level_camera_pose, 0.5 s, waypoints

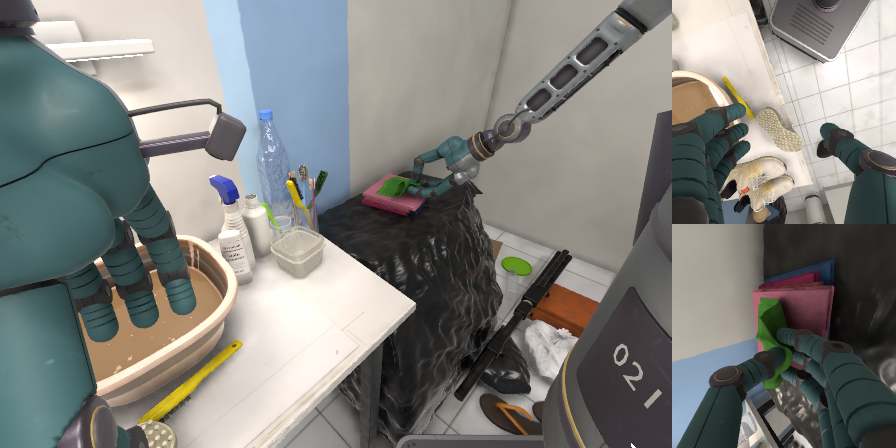R 276 504 1034, -60 67 44, 53 74 -40, 1, tips 0 -11 231, 37 0 232, 0 18 237, -37 5 232. L -172 231 149, 0 100 0, 43 0 -91, 126, tips 0 78 232, 37 -76 235, 0 -76 235, -37 -76 235. Camera 519, -2 54 84, 100 4 0
R569626508440567544553574460001t500500500i500500500m500500500r500500500 L457558287500600500543500409126t500500500i500500500m500500500r500500500

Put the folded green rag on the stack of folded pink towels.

R569626508440567544554574460010t500490501i500518502m500500498r500513502 L457558287500600500543500410127
